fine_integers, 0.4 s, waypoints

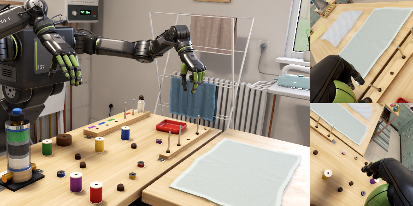R 417 -232 241, 0 0 -100, 100 0 0, 96, tips 15 -12 123, 21 106 124, 4 106 125, -13 107 122, -28 104 102. L 655 171 181, -1 -1 -100, -93 37 0, 15, tips 15 -26 124, 15 -68 125, 7 -43 74, -9 -41 66, -22 -39 60. Base. Camera 1218 -1018 476, -49 83 -26, 85 53 6
41747,-23176,24121,-22207,-22203,6,9600,1494,-1202,12307,2111,10563,12425,394,10632,12533,-1255,10666,12163,-2815,10435,10223,65484,17091,18139,17537,-25905,138,1483,1465,-2572,12422,1499,-6779,12520,658,-4333,7375,-944,-4055,6642,-2165,-3928,5979,0,0,0

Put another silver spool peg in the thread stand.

41728,-23228,24156,-22201,-22204,3,9600,1492,-1201,12307,2112,10562,12425,393,10631,12533,-1256,10666,12164,-2816,10434,10224,70201,17071,11139,19438,-24613,25,1477,1456,-2536,12464,1475,-6868,12486,573,-4344,7363,-946,-4066,6645,-2145,-3907,5913,17,27,0
